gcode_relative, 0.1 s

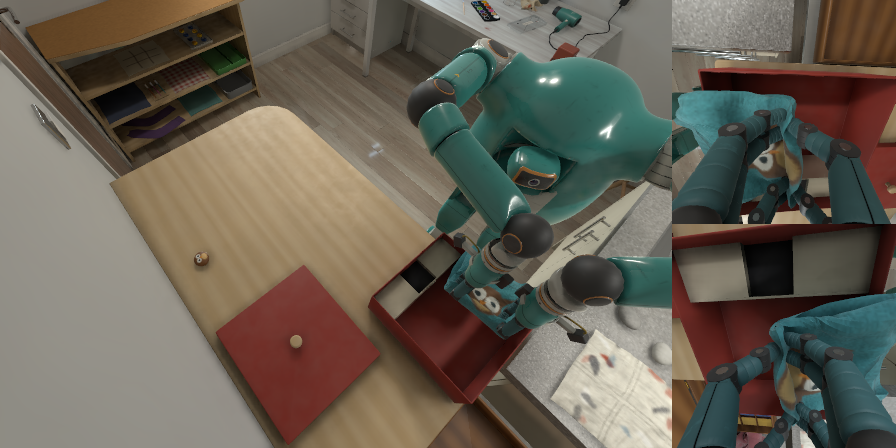R 486 53 132, 10 -3 -99, -99 12 -10, 2, tips 0 -12 145, 12 7 147, -12 7 146. L 486 163 132, 9 -1 -100, 99 -13 9, 0, tips 0 12 145, 12 -4 146, -12 -5 146. Base. Camera 836 -12 799, -37 -32 -87, -68 74 1

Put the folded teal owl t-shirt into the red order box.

T1 G91 G1 X2.4 Y0.0 Z-1.6 A0.6 B-0.4 C-0.1 S0.0
T2 G91 G1 X1.8 Y-0.5 Z-2.0 A0.2 B-0.3 C0.0 S0.0
